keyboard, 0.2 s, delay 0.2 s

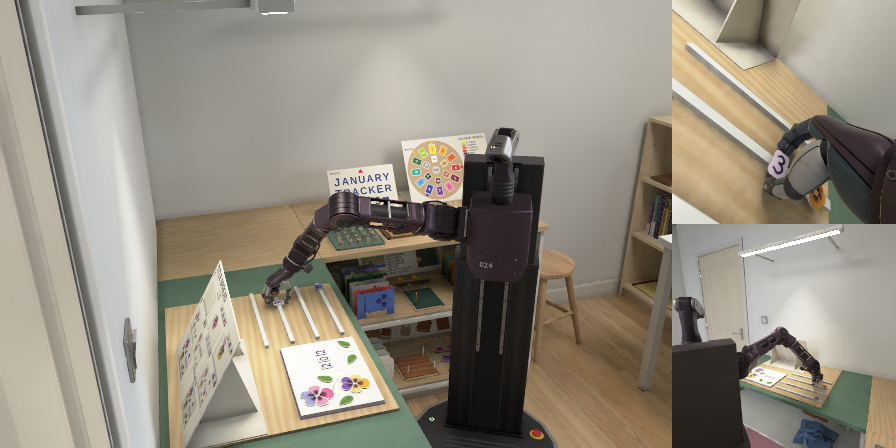R -212 990 1727, -1 100 -5, -97 -2 -26, 40, tips 13 13 104, 19 66 105, 5 65 105, -8 34 55, -18 33 49. Base. Camera 1819, -1 39 92, 100 3 0

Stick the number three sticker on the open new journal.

> x23 thumb 0 3 -1 index 0 -2 -1 middle 0 -1 -1 ring 0 1 -2 little 0 0 -1
